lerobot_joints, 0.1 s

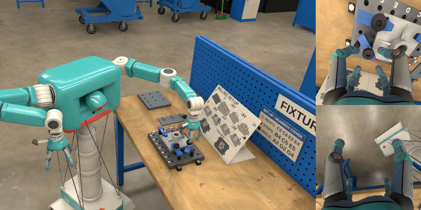R joints 124 101 -124 139 -79 73 133, 289 -360 166, -1 0 -100, -17 98 0, 126, tips 0 -73 123, 72 0 123, 0 72 123, -72 0 123. L joints 87 35 -75 48 -87 89 -115, 616 225 130, 0 0 -100, -82 -57 0, 58, tips 0 36 123, 35 0 123, 0 -36 123, -36 0 123. Torso joints 448. Base. Camera 1200 -866 1079, -51 68 -53, 77 63 6
{"right_j1.pos": 123.6, "right_j2.pos": 101.4, "right_j3.pos": -124.0, "right_j4.pos": 139.4, "right_j5.pos": -78.6, "right_j6.pos": 72.9, "right_j7.pos": 132.6, "right_grip.pos": 100, "right_thumb_x.pos": 0.0, "right_thumb_y.pos": -72.6, "right_thumb_z.pos": 123.2, "right_index_x.pos": 72.4, "right_index_y.pos": 0.0, "right_index_z.pos": 123.3, "right_middle_x.pos": 0.0, "right_middle_y.pos": 72.4, "right_middle_z.pos": 123.3, "right_ring_x.pos": -72.4, "right_ring_y.pos": 0.0, "right_ring_z.pos": 123.3, "left_j1.pos": 87.1, "left_j2.pos": 35.0, "left_j3.pos": -75.2, "left_j4.pos": 48.2, "left_j5.pos": -87.4, "left_j6.pos": 88.7, "left_j7.pos": -114.8, "left_grip.pos": 46, "left_thumb_x.pos": 0.0, "left_thumb_y.pos": 36.0, "left_thumb_z.pos": 123.1, "left_index_x.pos": 35.3, "left_index_y.pos": 0.0, "left_index_z.pos": 123.2, "left_middle_x.pos": 0.0, "left_middle_y.pos": -35.8, "left_middle_z.pos": 123.3, "left_ring_x.pos": -35.7, "left_ring_y.pos": 0.0, "left_ring_z.pos": 123.0, "t1.pos": 447.8, "forward.pos": 0.0, "left.pos": 0.0, "turn_left.pos": 0.0}

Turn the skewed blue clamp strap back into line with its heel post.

{"right_j1.pos": 123.6, "right_j2.pos": 101.4, "right_j3.pos": -124.0, "right_j4.pos": 139.4, "right_j5.pos": -78.6, "right_j6.pos": 72.9, "right_j7.pos": 132.6, "right_grip.pos": 100, "right_thumb_x.pos": 0.0, "right_thumb_y.pos": -72.5, "right_thumb_z.pos": 123.2, "right_index_x.pos": 72.3, "right_index_y.pos": 0.0, "right_index_z.pos": 123.3, "right_middle_x.pos": 0.0, "right_middle_y.pos": 72.3, "right_middle_z.pos": 123.3, "right_ring_x.pos": -72.3, "right_ring_y.pos": 0.0, "right_ring_z.pos": 123.3, "left_j1.pos": 87.6, "left_j2.pos": 35.3, "left_j3.pos": -75.1, "left_j4.pos": 48.5, "left_j5.pos": -87.3, "left_j6.pos": 89.2, "left_j7.pos": -114.7, "left_grip.pos": 47, "left_thumb_x.pos": 0.0, "left_thumb_y.pos": 36.1, "left_thumb_z.pos": 123.1, "left_index_x.pos": 35.2, "left_index_y.pos": 0.0, "left_index_z.pos": 123.1, "left_middle_x.pos": 0.0, "left_middle_y.pos": -36.1, "left_middle_z.pos": 123.2, "left_ring_x.pos": -35.8, "left_ring_y.pos": 0.0, "left_ring_z.pos": 122.9, "t1.pos": 447.8, "forward.pos": 0.0, "left.pos": 0.1, "turn_left.pos": 0.0}
